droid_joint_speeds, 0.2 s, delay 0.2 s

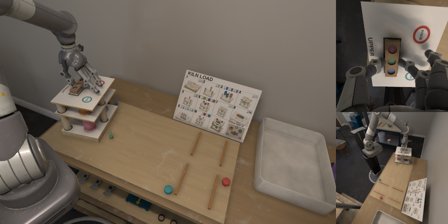R joints -76 30 -40 101 4 67 71, 442 383 1094, 1 -1 -100, 49 -87 1, 30, tips 0 -29 175, 30 94 176, 0 25 177, -30 108 170. Torso joints 850. Base. Camera 56 -460 1711, 59 44 -67, 66 -75 8

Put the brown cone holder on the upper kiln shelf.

[0.00, 0.01, 0.01, 0.00, 0.01, -0.01, 0.00, 0.74, 0.000, -0.018, 0.001, 0.000, 0.000, 0.000, 0.000, 0.014, 0.001, 0.000, 0.000, 0.000, 0.000, 0.000, 0.000, 0.00]
